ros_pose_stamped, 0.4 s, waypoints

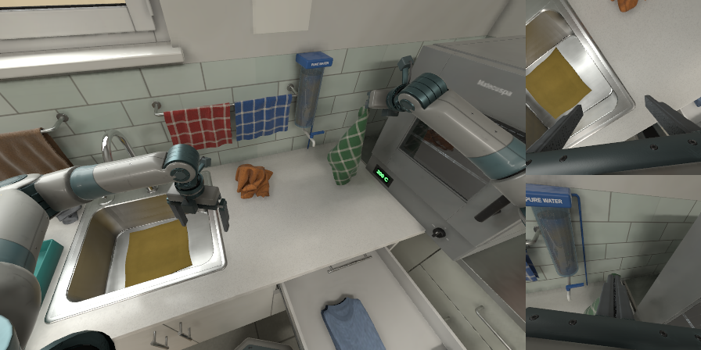R 866 -267 1294, 85 7 -52, 8 -100 0, 1. L 455 242 1058, 0 0 -100, 0 -100 0, 128. Base. Head 8 45. Camera 138 12 1628, 70 10 -71, 14 -99 0
right_pose: {position: {x: 0.8660, y: -0.2674, z: 1.2935}, orientation: {x: -0.870, y: -0.033, z: -0.491, w: 0.021}}
right_gripper: {position: 0.0012}
left_pose: {position: {x: 0.4555, y: 0.2420, z: 1.0580}, orientation: {x: -1.000, y: 0.000, z: 0.001, w: 0.000}}
left_gripper: {position: 0.1280}
base: {forward: 0.0000, left: 0.0000, turn_left: 0.000}
head: {pan: 0.139, tilt: 0.784}

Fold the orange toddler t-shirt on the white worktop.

right_pose: {position: {x: 0.8483, y: -0.2794, z: 1.2256}, orientation: {x: -0.887, y: -0.033, z: -0.459, w: 0.021}}
right_gripper: {position: 0.0000}
left_pose: {position: {x: 0.4555, y: 0.2417, z: 1.0581}, orientation: {x: -1.000, y: 0.000, z: 0.001, w: 0.000}}
base: {forward: 0.0000, left: -0.0001, turn_left: 0.000}
